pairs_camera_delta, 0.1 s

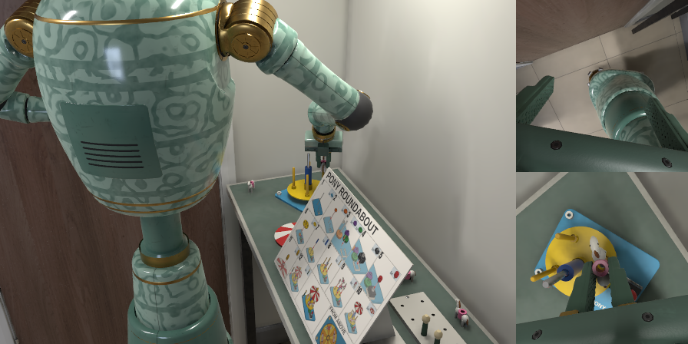R 206 -27 1650, 8 68 73, 99 3 -15, 17. L -388 0 1538, 10 77 62, 95 11 -29, 110. Base. Camera 866, -4 -89 -46

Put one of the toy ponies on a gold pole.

R: position x=+0 y=+3 z=+2 rotation rx=-0.1 ry=-0.3 rz=-0.2 grip=-8 | L: position x=+0 y=+0 z=+0 | base forward=+0 left=+0 turn_left=+0.0
